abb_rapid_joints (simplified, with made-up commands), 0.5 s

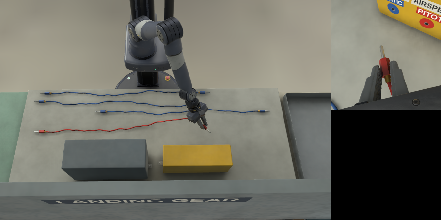R joints -32 52 91 83 8 85, 531 335 81, 42 42 -80, 73 -68 2, 16. Torso joints 595. Base. Camera 1144 110 1547, -43 1 -90, 1 100 1
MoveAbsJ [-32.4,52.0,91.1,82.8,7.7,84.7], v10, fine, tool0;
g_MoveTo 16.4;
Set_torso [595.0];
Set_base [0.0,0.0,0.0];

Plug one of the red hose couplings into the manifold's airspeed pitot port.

MoveAbsJ [-37.7,52.3,90.9,81.4,-9.2,105.6], v50, fine, tool0;
g_MoveTo 0.0;
Set_base [0.0,-0.2,0.0];
